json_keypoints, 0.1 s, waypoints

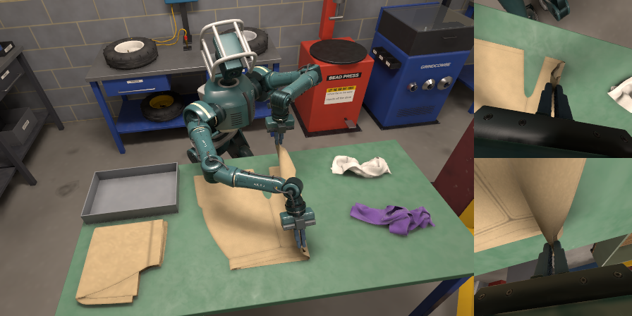R 690 -351 890, 43 -26 -86, 64 76 9, 6. L 377 -66 1003, 0 1 -100, 64 77 1, 7. Base. Camera 920 -874 1823, -51 52 -69, 74 67 -5
{"right": {"points": [638.6, -319.8, 993.5, 681.7, -361.2, 888.6, 698.4, -341.4, 890.9]}, "left": {"points": [376.5, -67.2, 1123.0, 385.4, -56.2, 1003.1, 368.3, -76.6, 1003.0]}, "base": [0.0, 0.0, 0.000]}

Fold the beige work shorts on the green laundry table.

{"right": {"points": [639.4, -319.1, 993.4, 681.3, -362.3, 888.7, 698.8, -341.7, 890.7]}, "left": {"points": [375.9, -66.9, 1123.6, 385.4, -56.4, 1003.7, 368.1, -77.2, 1003.5]}, "base": [-52.6, -62.8, 0.000]}
